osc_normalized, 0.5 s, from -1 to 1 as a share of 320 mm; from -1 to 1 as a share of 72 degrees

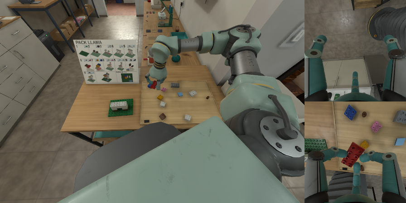R 461 -246 974, 7 5 -100, -77 -63 -9, 28, tips 0 -30 134, 13 12 129, -13 12 129. L 291 449 1166, 0 0 -100, 0 -100 0, 142, tips 0 82 147, 71 -41 147, -71 -41 147. Base. Head -27 56. Camera 88 -31 1438, 50 -25 -83, -45 -89 0

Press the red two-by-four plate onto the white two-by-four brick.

[0.023, 0.428, -0.079, 0.027, -0.019, 0.257, 0.82, 0.000, 0.000, 0.000, 0.000, 0.000, 0.000, 0.000, 0.000, 0.000, 0.000, 0.002, -0.001, 0.000, 0.000, 0.000, -1.00, 0.000, 0.000, 0.000, 0.000, 0.000, 0.000, 0.000, 0.000, 0.000, 0.000, 0.000, 0.000, 0.000, 0.000]
